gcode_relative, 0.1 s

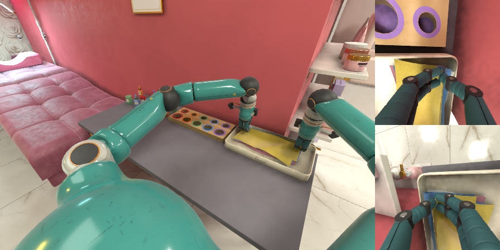R 703 -185 46, 31 0 -95, -95 1 -31, 0, tips 0 -10 146, 12 3 146, -12 3 147. L 701 37 44, 31 0 -95, 95 -1 31, 0, tips 0 12 145, 12 0 146, -12 -1 145. Base. Camera 16 -157 503, 65 52 -55, 61 -79 -2

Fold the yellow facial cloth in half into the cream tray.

T1 G91 G1 X0.0 Y0.2 Z0.9 A0.0 B0.0 C0.0 S0.2
T1 M100 (thumb) 0.0 -5.8 2.0
T1 M100 (index) 0.0 5.6 1.5
T1 M100 (middle) 0.0 6.5 2.0
T2 G91 G1 X0.2 Y0.3 Z1.0
T2 M100 (thumb) 0.0 5.2 1.6
T2 M100 (index) 0.0 -6.1 1.7
T2 M100 (middle) 0.0 -5.9 1.6
